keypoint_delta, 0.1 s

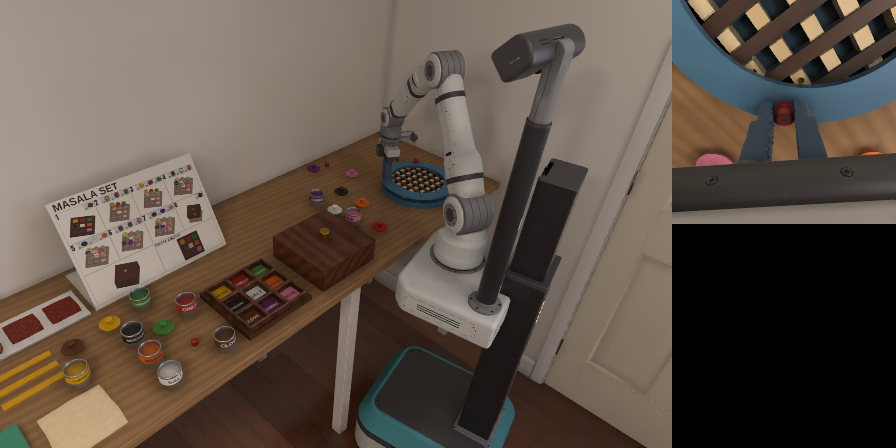R 231 934 1654, 0 100 0, 21 0 -98, 17. Base. Camera 1859, 3 58 81, 100 -5 0

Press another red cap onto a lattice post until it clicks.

R500498500496501515503501485 B500500500
